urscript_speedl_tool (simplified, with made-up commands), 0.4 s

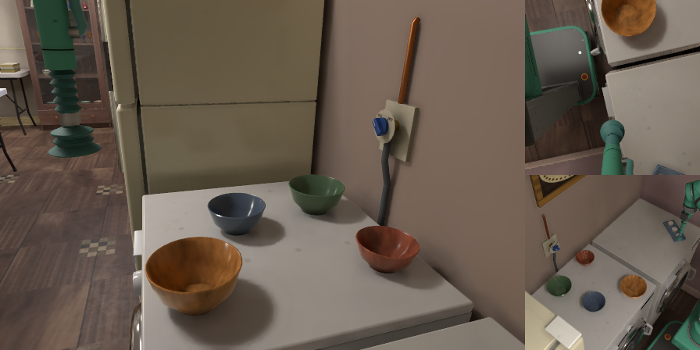R -127 78 238, 0 100 0, 97 0 24, 40. Camera 424, 1 37 93, 100 -3 0

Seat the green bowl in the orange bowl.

speedl(in_tool([0.017, 0.012, 0.007, 0.00, 0.00, 0.00]), a=5)
rq_move(0)
